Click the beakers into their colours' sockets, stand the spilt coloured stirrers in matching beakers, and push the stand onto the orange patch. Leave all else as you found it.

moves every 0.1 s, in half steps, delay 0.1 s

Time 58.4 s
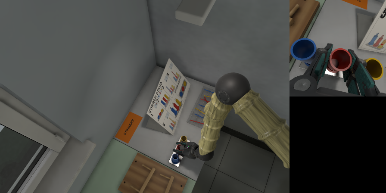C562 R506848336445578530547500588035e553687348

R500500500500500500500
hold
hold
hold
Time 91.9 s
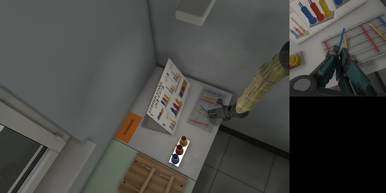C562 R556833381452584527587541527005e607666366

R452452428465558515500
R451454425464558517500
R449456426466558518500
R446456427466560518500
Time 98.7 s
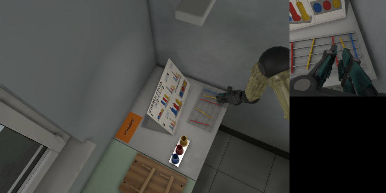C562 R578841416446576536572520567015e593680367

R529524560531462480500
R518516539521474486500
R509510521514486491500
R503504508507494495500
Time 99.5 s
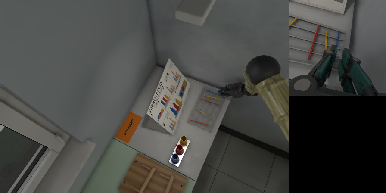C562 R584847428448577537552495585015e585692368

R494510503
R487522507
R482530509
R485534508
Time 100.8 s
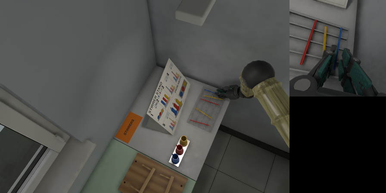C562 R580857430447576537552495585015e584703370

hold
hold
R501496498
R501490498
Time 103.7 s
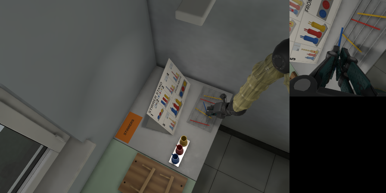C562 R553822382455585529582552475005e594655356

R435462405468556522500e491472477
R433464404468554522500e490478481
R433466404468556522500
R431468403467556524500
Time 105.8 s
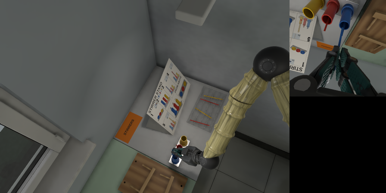C562 R503808321441574532453500412005e584671361

hold
R502508501
R504520502
R504536502
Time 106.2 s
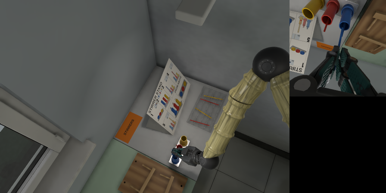C562 R503810321441575532453500412005e584673361

R504552502
R503566499
R504570497e475566509
R505564496e477558506
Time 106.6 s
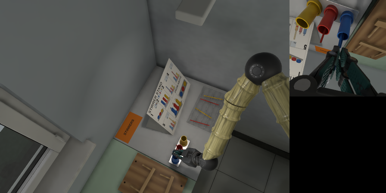C562 R503821322442575532453501412005e581681363

R504552497e482550504
R504536497e489536503
R504524497e491524500
R501512498
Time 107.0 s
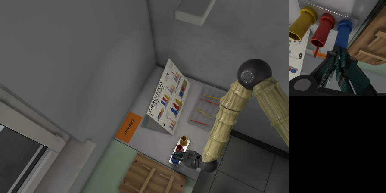C562 R504832321441574532453500412005e576693364

hold
hold
hold
hold
R500500500500500500510
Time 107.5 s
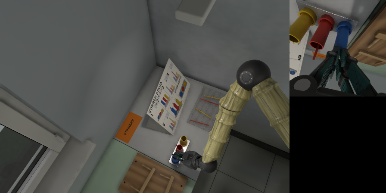C562 R504832321441574532453500412005e576693364

R500500500500500500509
hold
hold
R501498498
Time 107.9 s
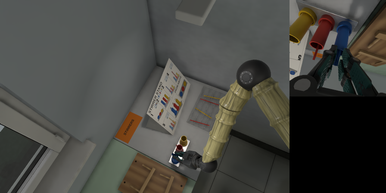C562 R504832321441574532453500412015e576693364

R507490495
R516480490
R530460482
R541448478503496499500
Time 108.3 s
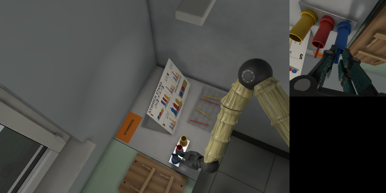C562 R508828319441575532453500412015e579690365

R541458490517478493500e505444487
R535478507532458483500e476432467
R532494521541448478500e463434458
R535502532542446477500e467438460
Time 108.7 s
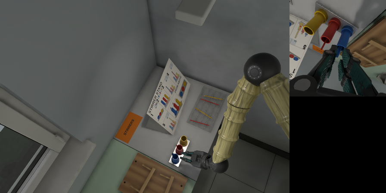C562 R515822319440574531473517405015e579680362

R538506540542446477500e463448458
R540508544543446478500e461454459
R539512545543444478500e457466457
R538514549543444478500e453472457
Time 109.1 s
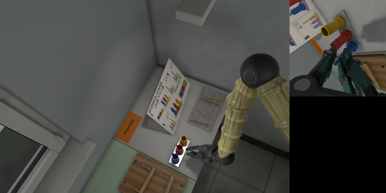C562 R524824328440575529517547413015e572670354

R539516550543446478500e450482458
R539516550542446479500e447492459
R541518551542446479500
R540518553542446479500
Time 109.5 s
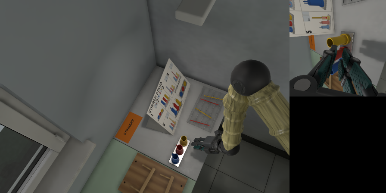C562 R533828340440575527559565453015e560666344

R538520552542446479500
R537520551542446479500e434528458
R537522553542446479500e432540458
R536522553544446480500e436548462
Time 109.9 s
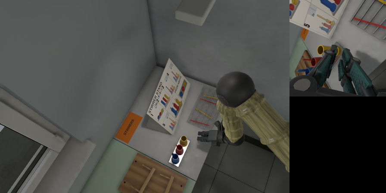C562 R540832350440576526577563496015e550669338

R536524553543444482500e439558466
R536526553542444481500e443566470
R533528553543446482500e445574471
R532528551543446482500e448580470
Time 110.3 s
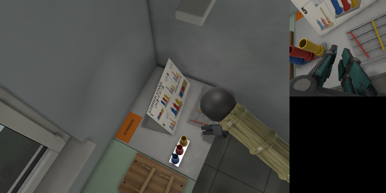C562 R549838363440576524574542552015e535685330

R531528548543444482500e452586470
R527528548542446484500
R522530541539452486500
R516526533533460488500
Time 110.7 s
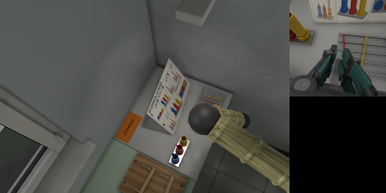C562 R555844373440576523549513586015e527703325

R509518521523472491500
R503512511514482494500
R503504504508492497500
R502502501
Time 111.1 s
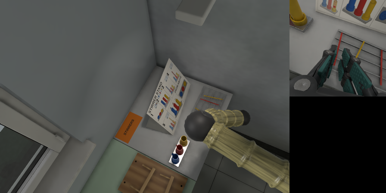C562 R556847376440577522535500594015e524711323

R500500500
hold
hold
R496504500
R492510503
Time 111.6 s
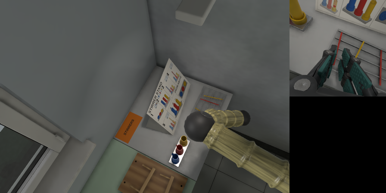C562 R556847376440577523535500594015e524711323

R488522505e496524495
R483532507e498528499
R486536506e498530504
R491532504
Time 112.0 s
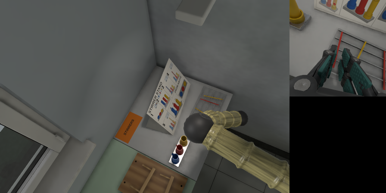C562 R554852377440577523535500594015e524715323

R497524501
R498516499
R501508498
hold
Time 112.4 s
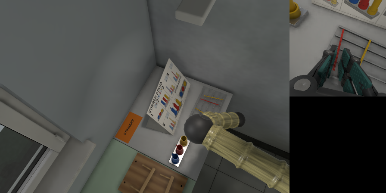C562 R553858378440576523535500594015e524720324

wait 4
R500498500
hold
hold
hold
R500498500500500500485
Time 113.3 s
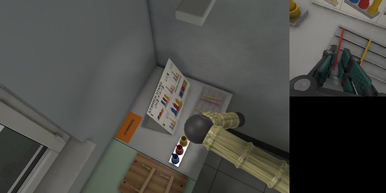C562 R553858378440577523535500594015e524719324

hold
hold
hold
R501496498
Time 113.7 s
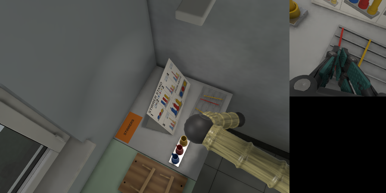C562 R553858378440577523535500594005e524719324

R501490498
R498482499
R498472499
R501470498
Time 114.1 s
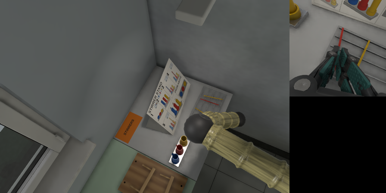C562 R553855378440577523535500594005e524716323

R501476498
R500486500
hold
hold
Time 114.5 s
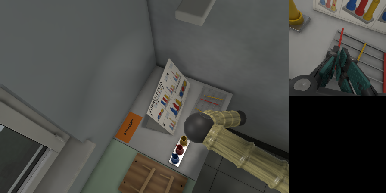C562 R553851378440577523535500594005e524713323

hold
R499494497496506503500
R499486493491514504500
R496474487481524506500e512452511
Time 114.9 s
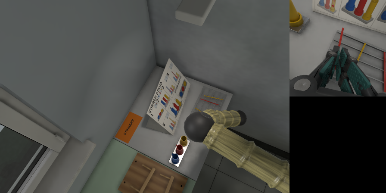C562 R553849378440576523540503592005e525711324

R491464482472536510500e518434514
R487454473464546513500
R483450468459552517500
R478448464457556518500
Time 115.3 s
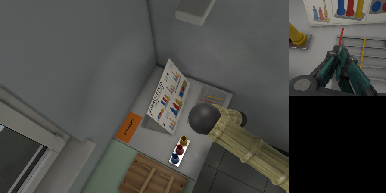C562 R550840373440576525565529570005e531693328

R477450461457556518500
R476450460457554518500
R471450460457554518500e561410521
R469452459457556518500
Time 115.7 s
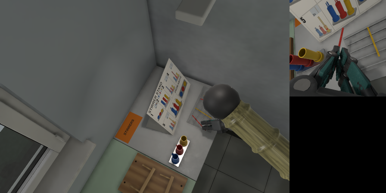C562 R545831365440576526579552532005e540677332

R469454459458556519500
R469454459458556519500
R468456458458554521500e577438525
R466458457458554521500e576448524
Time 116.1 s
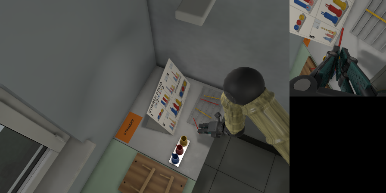C562 R539821357441575528573565480005e554660336

R465462459458554521500e574458527
R462462460458554521500e568466525
R462464460458554521500e564474524
R461468462458554521500e559484524
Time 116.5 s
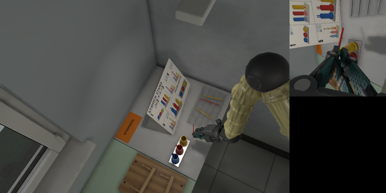C562 R530812347441575529541559430005e572649342

R461472462458554521500
R459474463459554522500
R457478466458556523500
R455486470458556523500e536524535
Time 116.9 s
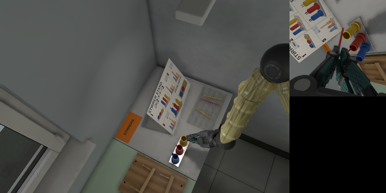C562 R521807339441575531497536407005e583649348

R455492474459552522500e527532535
R457500479465546520500e522540536
R463508485470540518500e517546536
R473510491477530513500
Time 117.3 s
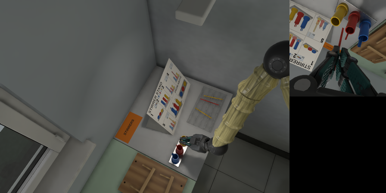C562 R513806335441575532464511407005e586654353

R483508498486518509500
R491504500
hold
R499498497499500502500
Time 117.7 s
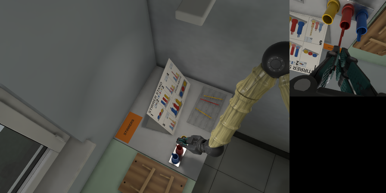C562 R510808334441574532453501412005e588660357

hold
R501500498
hold
hold
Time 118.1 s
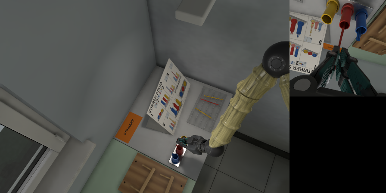C562 R510808334441574532453500412005e588661357

R497508496
R498520495
R497536496
R499552497e475546514
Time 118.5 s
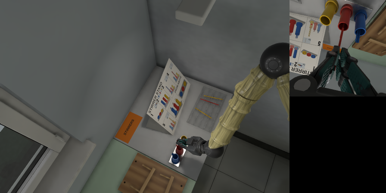C562 R509810334441574532453500412005e587663358

R502566496e469560516
R505572496
R505566496
R505554498
